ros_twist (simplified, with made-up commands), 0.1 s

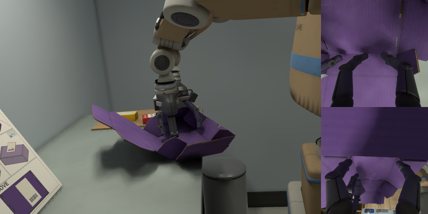R 447 -86 38, -17 26 -95, -85 -53 0, 109, tips 0 -63 146, 0 62 147. L 446 28 36, 3 -6 -100, -52 85 -7, 30, tips 0 24 146, 0 -23 146. Base. Camera 175 809 344, 34 -91 -24, -94 -32 -11

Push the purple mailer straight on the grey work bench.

right_twist: {linear: {x: -0.009, y: 0.013, z: -0.042}, angular: {x: -0.02, y: -0.01, z: -0.13}}
right_gripper: {position: 0.110}
right_thumb: {thumb_x: 0.000, thumb_y: 0.000, thumb_z: 0.000}
right_index: {index_x: 0.000, index_y: 0.000, index_z: 0.000}
left_twist: {linear: {x: -0.004, y: 0.050, z: -0.035}, angular: {x: -0.02, y: -0.03, z: -0.09}}
left_gripper: {position: 0.030}
left_thumb: {thumb_x: 0.000, thumb_y: 0.000, thumb_z: 0.000}
left_index: {index_x: 0.000, index_y: 0.000, index_z: 0.000}
cmd_vel: {linear: {x: 0.000, y: 0.000}, angular: {z: 0.00}}
